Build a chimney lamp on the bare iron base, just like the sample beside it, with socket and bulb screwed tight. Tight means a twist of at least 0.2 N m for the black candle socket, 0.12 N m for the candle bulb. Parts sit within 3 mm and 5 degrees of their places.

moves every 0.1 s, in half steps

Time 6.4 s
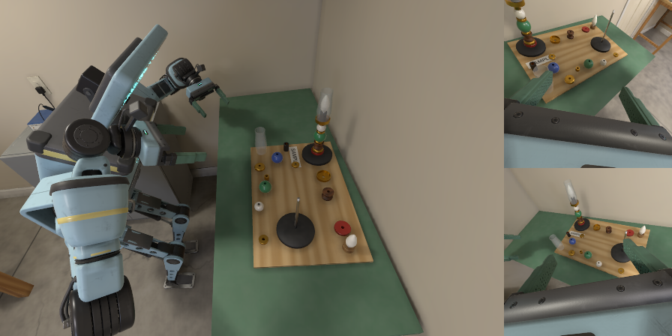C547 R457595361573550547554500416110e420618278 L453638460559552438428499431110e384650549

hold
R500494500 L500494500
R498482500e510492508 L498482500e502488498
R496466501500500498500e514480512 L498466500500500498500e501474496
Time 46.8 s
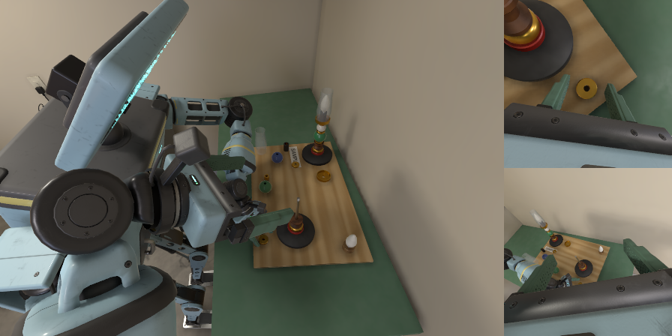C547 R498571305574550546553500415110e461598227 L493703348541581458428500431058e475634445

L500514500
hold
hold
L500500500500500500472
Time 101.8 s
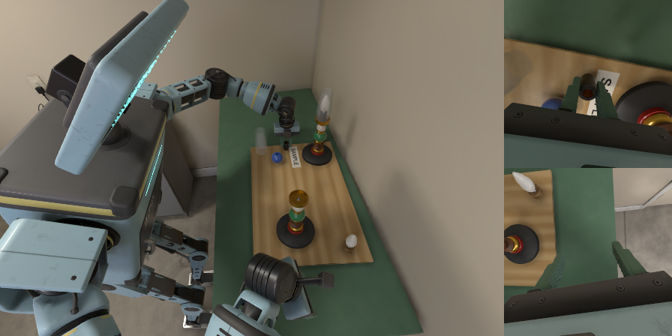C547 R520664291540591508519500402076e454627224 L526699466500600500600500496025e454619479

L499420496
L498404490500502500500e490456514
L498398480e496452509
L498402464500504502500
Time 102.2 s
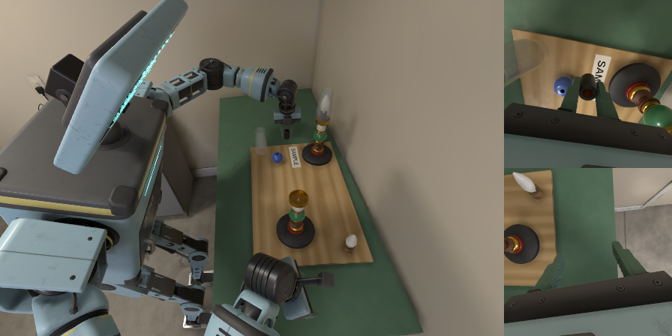C547 R519664291540591508519500402076e454627224 L525681463501600500600499495025e452611482

L498412443500506502500
L497426425
L496442411498506500500
L496456401498506500500
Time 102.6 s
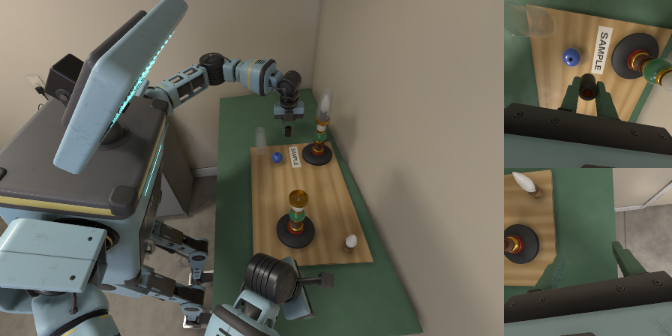C547 R519664291540591508519500402076e454627225 L525663445500600500600500491025e455605480

L496468397500506502500
L495472395500506500500
L495474395500506500500e541482458
L495474395500506500500e544480451
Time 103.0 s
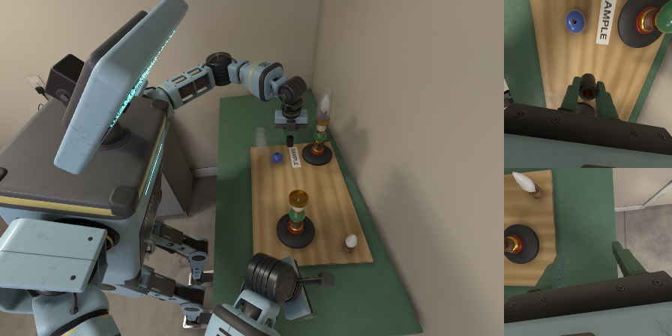C547 R520664291540591508519500402076e454627225 L524658425500600500599500487025e463602472

L495474395498506500500e542484450
L495474395498506500500e541488446
L495474395500506500500e540484440
L495472395500506500500
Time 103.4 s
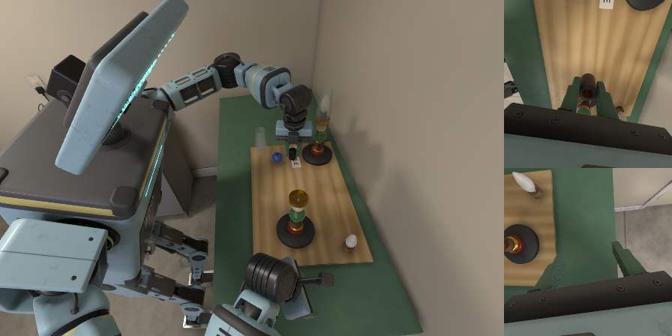C547 R519664291540591508519500402076e454627224 L523651399500600501598500482025e472598460

L495472395498506500500
L495474395498506500500
L495474395500506500500
L496474397500504500500
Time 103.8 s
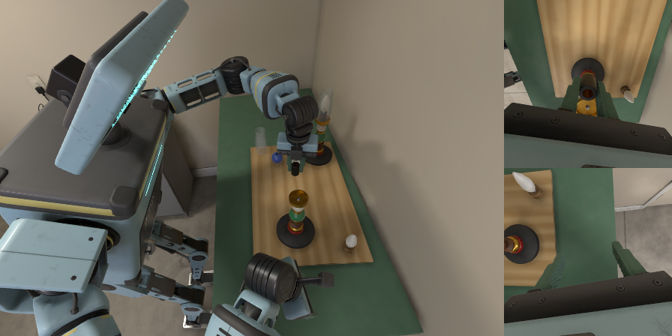C547 R519664291540591508519500402076e454627224 L522645376500600500597500477025e480595443

L495474395500504500500
L494478399500506500500
L495490416500506498500
L497504438500504498500
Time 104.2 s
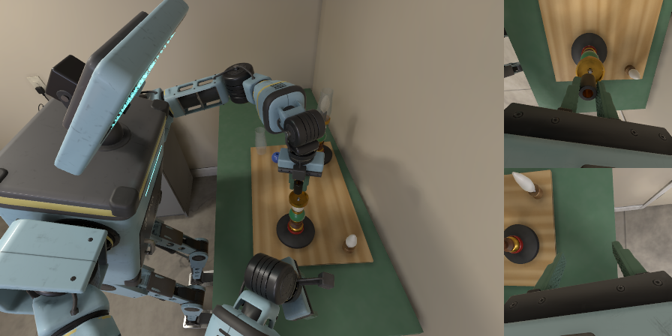C547 R519664291540591508519500402076e454627224 L521642356500600500596500474025e484593425

L499522464498504500500
L501534484
L501524496500502500500
hold
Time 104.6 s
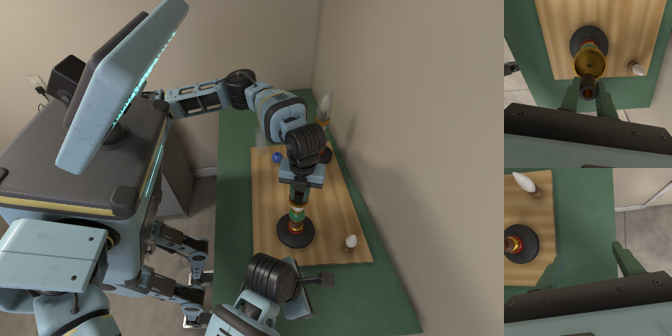C547 R520664291540591508519500402076e454627224 L521647352500600500596500472025e485595420

hold
L500504512
L504508524
L507508527
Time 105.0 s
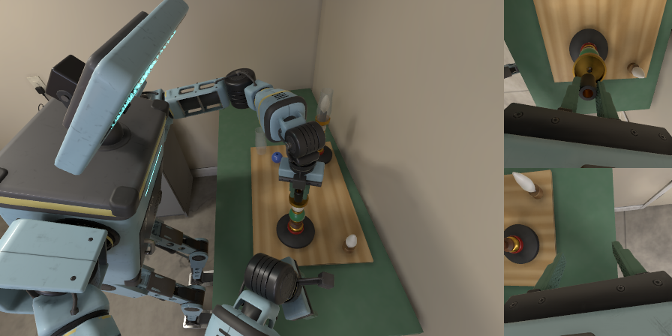C547 R519664291540591508519500402076e454627224 L521648355500600500596500472025e485596422

L506506521
L502508512
L501510504
L500512500
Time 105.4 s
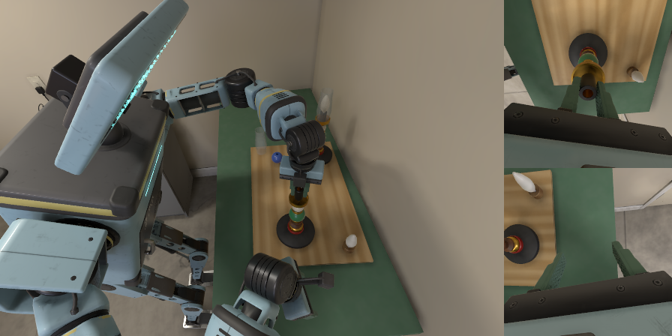C547 R519664291540591508519500402076e454627224 L522650358500600500596500472025e485597425

L500512500
L500510500
L500506500
hold
hold
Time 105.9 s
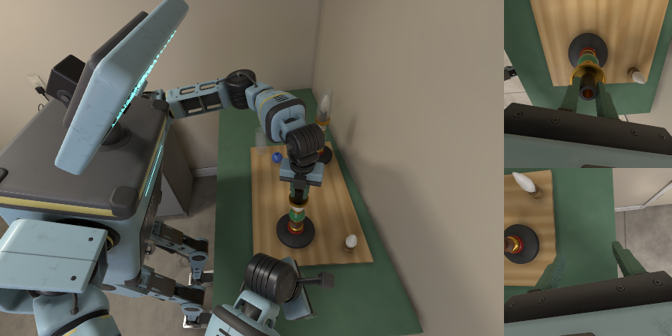C547 R519664291540591508519500402076e454627224 L522652357500600500596500472025e485598425

hold
L500502500500546500500
L500502500500590498500
L500502500500606498500
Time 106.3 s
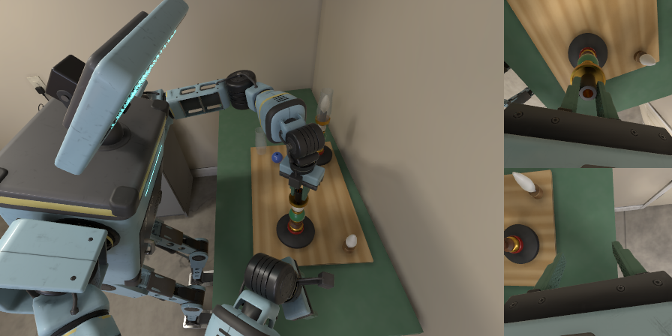C547 R519664291540591508519500402076e454627224 L522652357500600500575500434025e485598425

L500502500500608500500
L500502500500610500500
L500502500500610498500e500498500
L500502498500608498500
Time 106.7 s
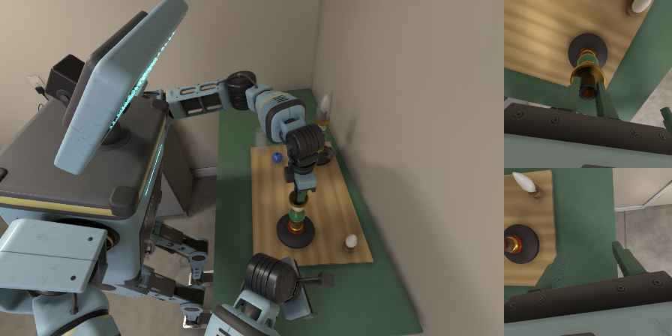C547 R520664291540591508519500402076e454627224 L522652357500600500502500400025e485599425

L500502498500608500500
L500502498500608500500
L500502498500608500500
L500502498500610500500
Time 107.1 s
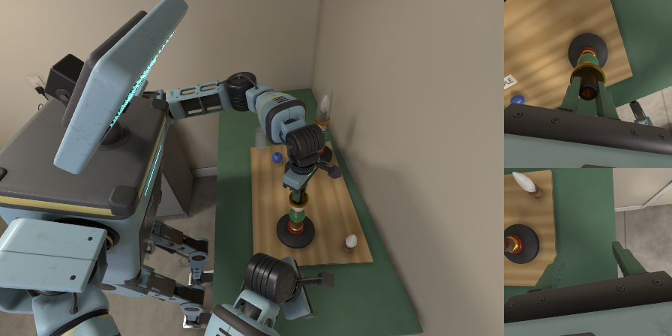C547 R519664291540591508519500402076e454627225 L522652357500600500428500430025e485600425

L500502498500608500500
L500502498500608500500
L500502498500608500500
L498502498500608500500
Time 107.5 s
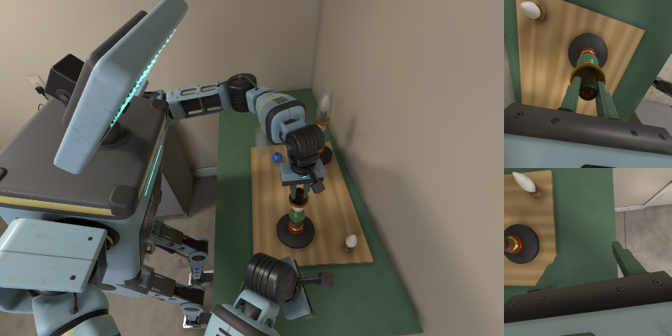C547 R519664291540591508519500402076e454627225 L522652357500600501400500505025e485601424

L498502498500608500500
L498502498500608500500
L498502498500608500500
L498502498500608500500
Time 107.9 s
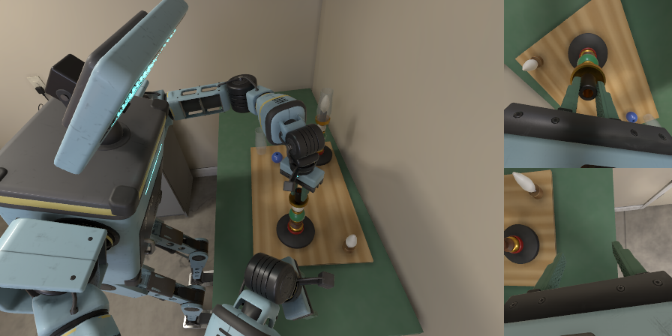C547 R520664291540591508519500402076e454627224 L522652357500600501435500576025e485601425

L498502498500608500500
L498502500500608500500
L498502500500608500500
L498502500500610500500
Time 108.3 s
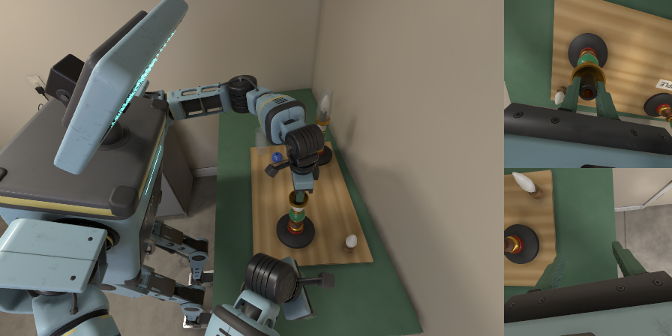C547 R520664291540591508519500402076e454627224 L522652357500600500501500600025e485602425

L498502500500610500500
L498502500500608500500
L498502500500600500500
L498502500500564500500
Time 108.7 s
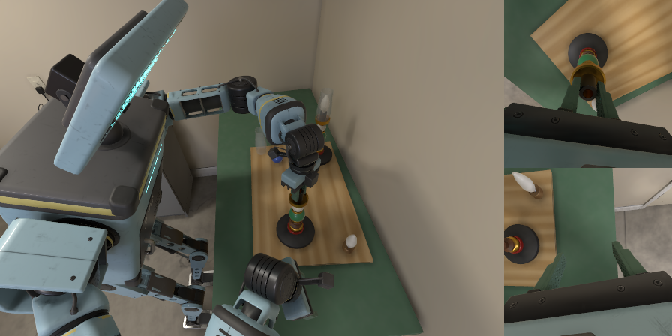C547 R520664291540591508519500402076e454627224 L522652357500600500573500569025e485603425

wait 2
L498502500500500500500
hold
L498502500500500500510
hold
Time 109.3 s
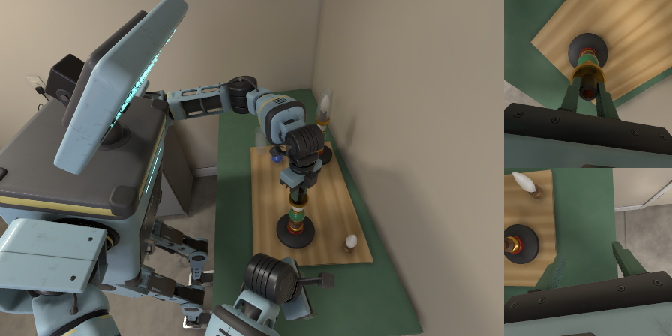C547 R520664291540591508519500402076e454627224 L522652357500600500580500561025e485603425

hold
hold
L502500500500492500500
L502500500500454500500e500492500
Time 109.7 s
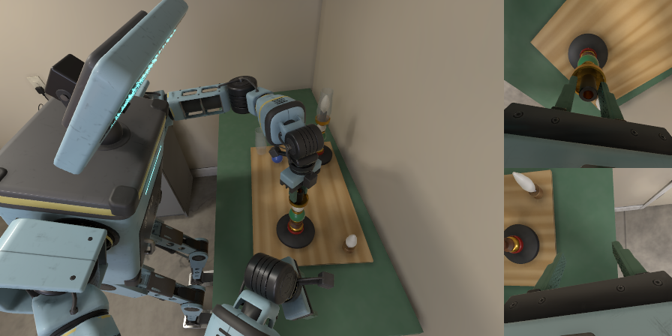C547 R519664291540591508519500402076e454627224 L522652357500600500578500562035e485603425

L500500500500414500500
L500498500500396500500
L500498500498392500500
L500500500498392500500
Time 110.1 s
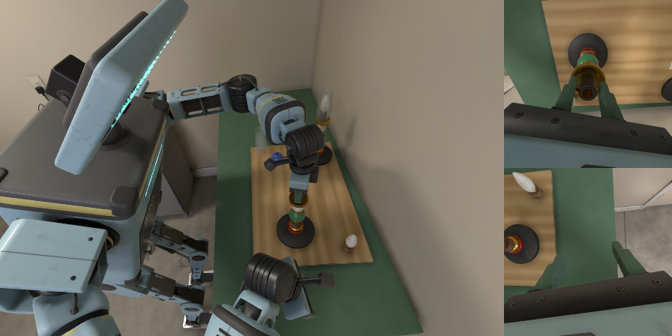C547 R519664291540591508519500402076e454627224 L522652357500600500517500598035e485602425

L500502500500392500500
L500500498500392500500
L500500498500392500500
L500500500500390500500
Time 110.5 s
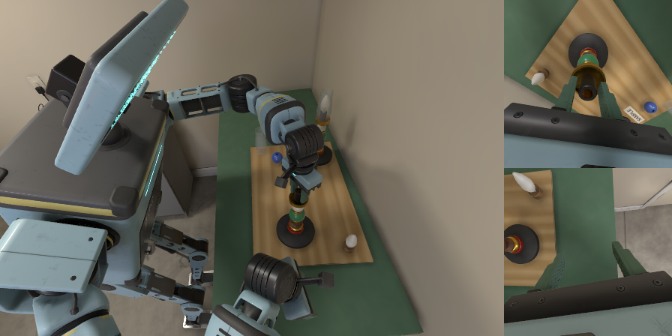C547 R519664291540591508519500402076e454627224 L522652357500600500440500580035e485602425

L500500500500392500500
L500500500498392500500e500492500
L500500500498392500500
L500500502500392500500
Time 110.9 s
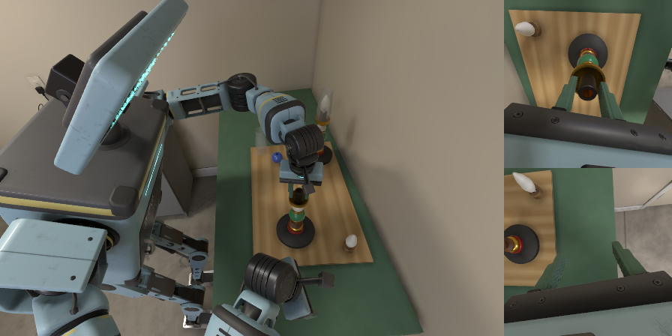C547 R520664291540591508519500402076e454627224 L522652357500600500401500510035e485600425

L500502500500392500500
L500500500500392500500
L500498500500392500500
L500498500500392500500
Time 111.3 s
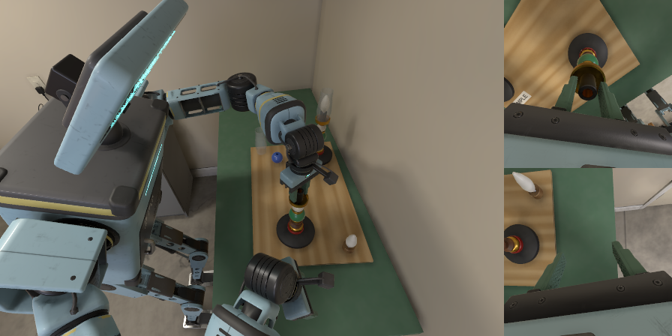C547 R519664291540591508519500402076e454627224 L522652357500600500425500434035e485600425

L500500500500394500500
L502500500500394500500
L502500500498392500500
L500500498498392500500e500492500
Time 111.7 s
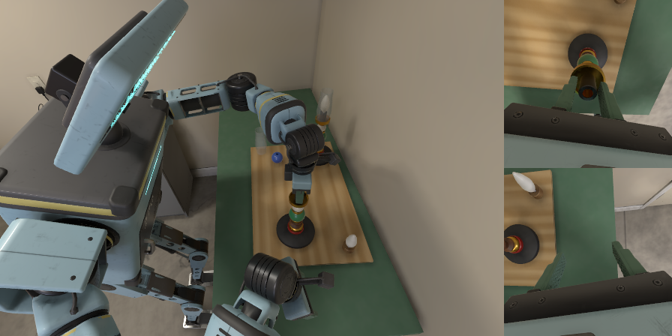C547 R519664291540591508519500402076e454627224 L522652357500600500496500400035e485600425

L498500500500392500500
L500500500500392500500
L500502500500392500500
L500500500500392502500
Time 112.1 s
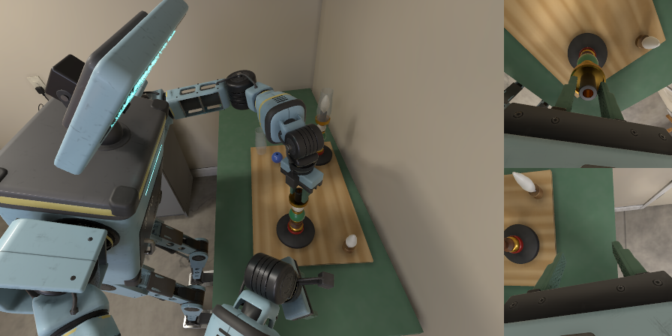C547 R519664291540591508519500402076e454627224 L522652357500600500563500423035e485598425

L500500500500400502500
L500500500500438500500
L500500500500478500500
hold
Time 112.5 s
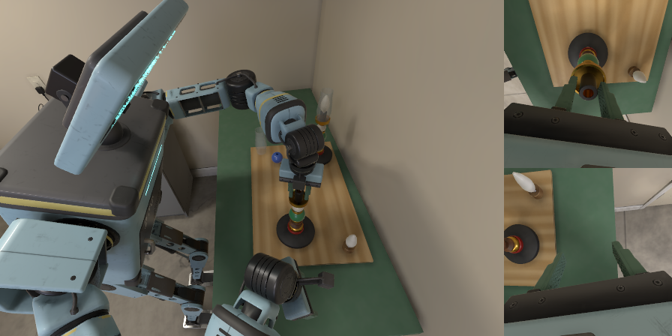C547 R519664291540591508519500402076e454627224 L522652357500600500595500470035e485598425

L500500500500500500482
hold
hold
hold
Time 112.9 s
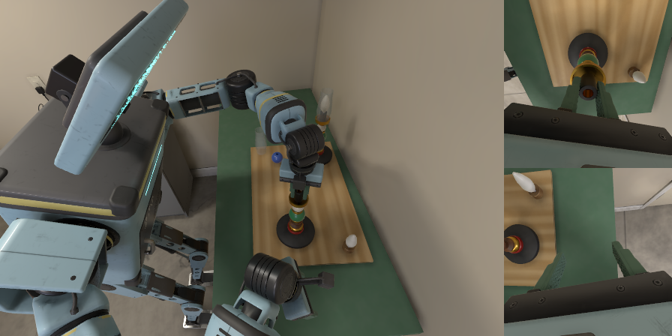C547 R519664291540591508519500402076e454627224 L522652357500600500596500471025e485598425

L500500500500508500500
L500500500500546500500
L500500500500586500490
L500500500500604500500
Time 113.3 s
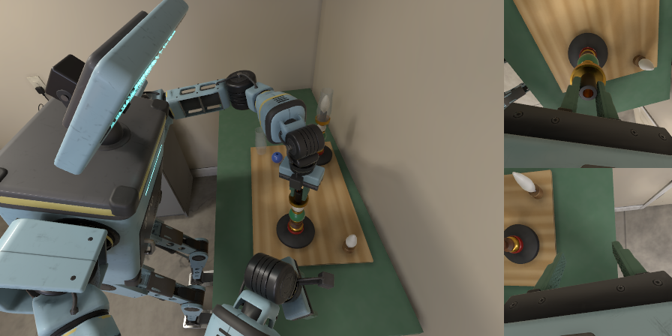C547 R519664291540591508519500402076e454627224 L522652357500600500581500441025e485599425

L500500500500608500500
L500500500500608500500
L500500500500608500500
L500500500500608500500
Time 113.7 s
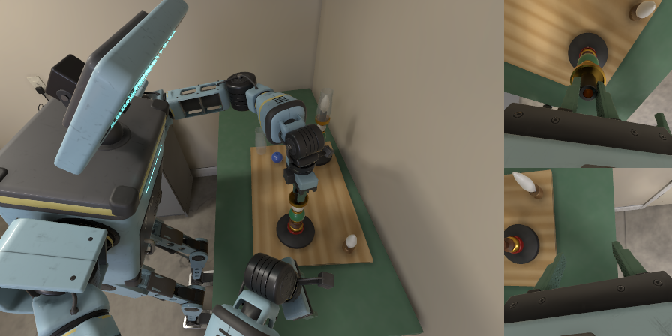C547 R519664291540591508519500402076e454627224 L522652357500600500512500401025e485600425

L502500500500608500500
L502500498500608500500e500496498
L502500498500608498500
L500500498500608498500
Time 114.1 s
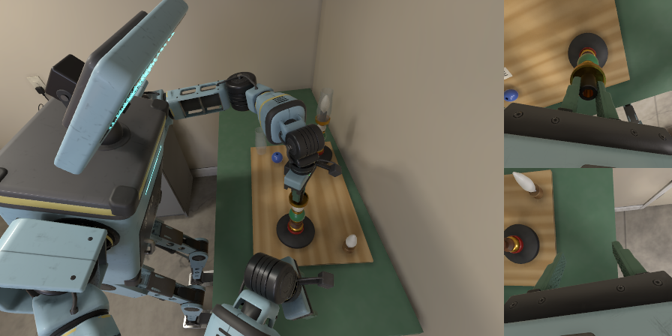C547 R519664291540591508519500402076e454627224 L522652357500600500435500424025e485600425

L500500498500610500500
L500500498500610500500
L500500498500608498500
L500500498500608500500
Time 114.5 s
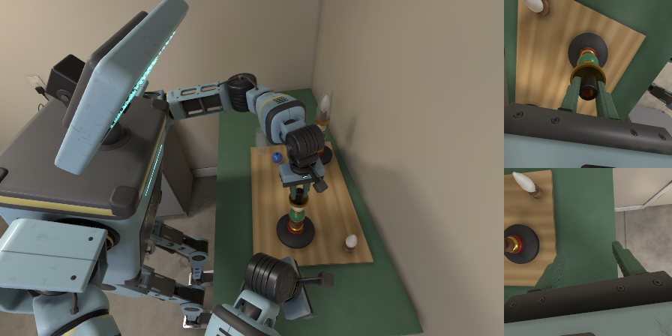C547 R519664291540591508519500402076e454627224 L522652357500600500401500485025e485601425

L500500498500608500500
L500500498500608500500
L500500498500610500500
L500500498500610500500
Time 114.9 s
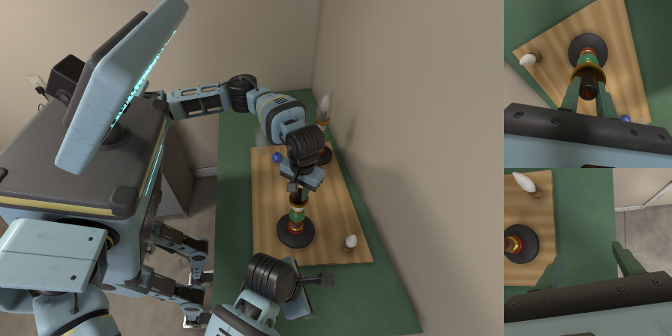C547 R519664291540591508519500402076e454627224 L522652357500600500429500570025e485602425

L500500498500608500500
L500500498500608500500
L500500498500608500500
L498500498500608500500
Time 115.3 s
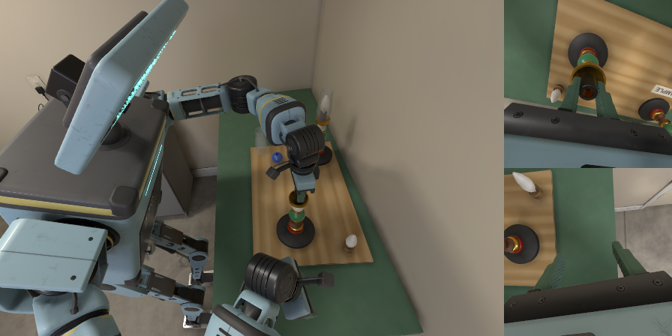C547 R519664291540591508519500402076e454627224 L522652357500600500503500600025e485602425

L498500498500608500500
L498500498500610500500
L500500500500602500500
L500500500500562500500
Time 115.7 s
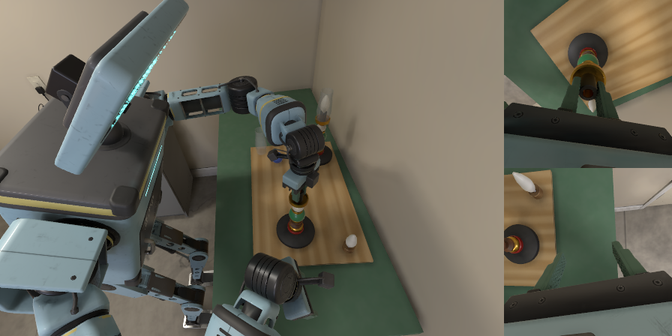C547 R520664291540591508519500402076e454627224 L522652357500600500574500567025e485603425

L500500500500522500500
hold
hold
L500500500500500500510
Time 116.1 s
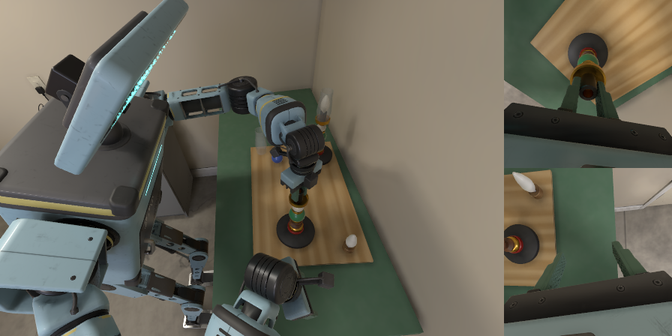C547 R519664291540591508519500402076e454627224 L522652357500600500580500560025e485603425

hold
hold
hold
L500500500500492500500
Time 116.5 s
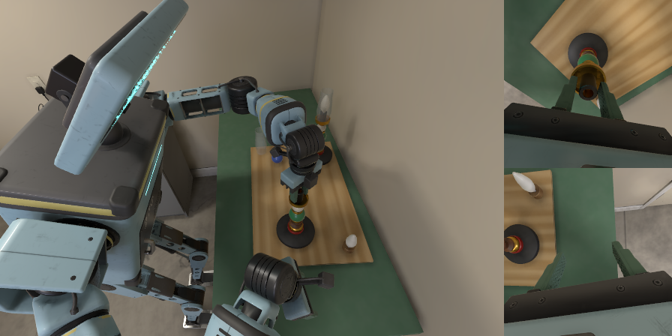C547 R519664291540591508519500402076e454627224 L522652357500600500580500560035e485603425

L500500500500454500500e498492502
L500500500500414500500
L500500500500394500500
L498500500498392500500
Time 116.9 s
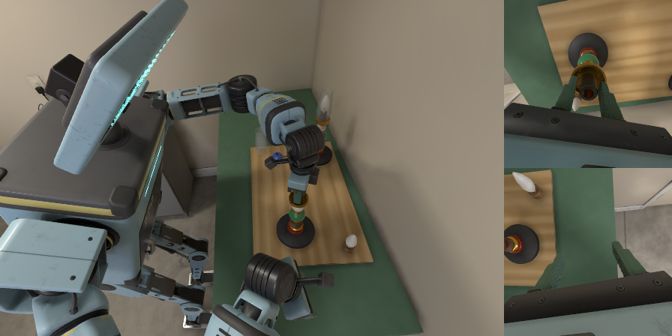C547 R519664291540591508519500402076e454627224 L522652357500600500537500593035e485602425

L500500500498392500500
L500500500500390500500
L500500500500392500500
L500500500500392500500
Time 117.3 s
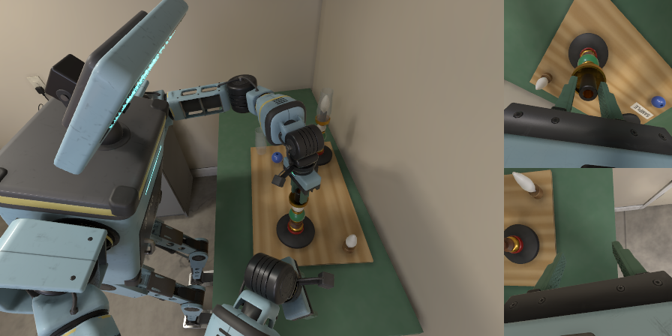C547 R519664291540591508519500402076e454627224 L522652357500600500449500586035e485602425

L500500500500392500500
L500500500498392500500
L500500500498392500500
L500500500500392502500e500492498
